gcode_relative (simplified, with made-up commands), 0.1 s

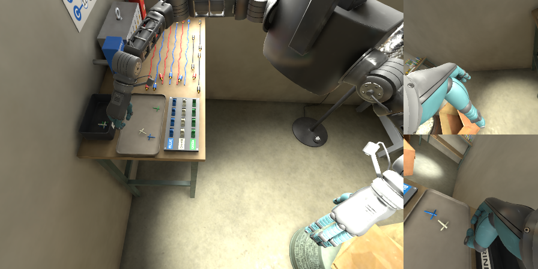R 678 -252 51, 7 -5 -100, 85 52 3, 6, tips 18 32 106, 18 62 108, 6 43 74, -10 40 66. L 423 394 187, 0 0 -100, -100 0 0, 96, tips 15 12 123, 21 -106 124, 4 -106 125, -13 -107 122. Camera 731 234 700, -35 -36 -87, -78 62 5

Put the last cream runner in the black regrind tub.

T1 G91 G1 X-7.1 Y6.0 Z-6.8 A1.3 B0.9 C-2.0 S5.9
